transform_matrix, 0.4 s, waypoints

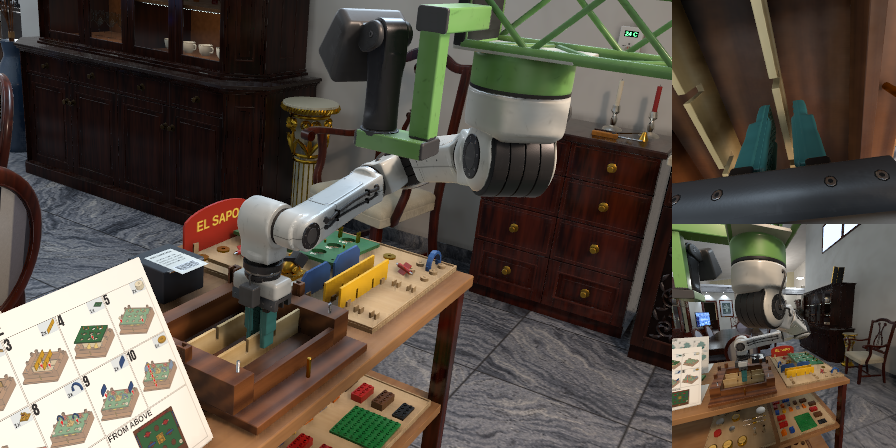R 705 77 59, 0 0 -100, -100 0 0, 20. Base. Camera 1 1022 720, 48 -81 -35, -84 -54 8
matrix: -0.001 -1.000 -0.004 0.705 -1.000 0.001 0.003 0.077 -0.003 0.004 -1.000 0.059; gripper: 0.020
base: 0.000 0.000 0.000

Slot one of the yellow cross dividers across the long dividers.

matrix: 0.000 -1.000 -0.003 0.705 -1.000 0.000 0.003 0.077 -0.003 0.003 -1.000 0.132
